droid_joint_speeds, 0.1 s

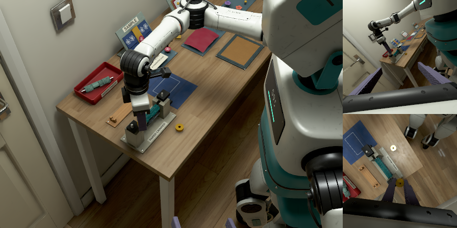R joints 86 27 -82 90 -93 97 -130, 490 -114 968, -1 0 -100, -21 98 0, 27. L joints -18 44 40 123 121 -91 106, 317 251 1059, 23 -90 -37, -95 -12 -30, 128. Torso joints 389. Base. Camera 384 616 1956, 1 -61 -79, -100 -2 0

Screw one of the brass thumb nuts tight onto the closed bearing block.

[-0.04, -0.11, -0.07, -0.39, -0.05, -0.06, -0.93, 0.93, 0.00, 0.00, 0.00, -0.01, 0.00, -0.01, -0.01, 0.00, 0.000, 0.000, 0.000, 0.00]
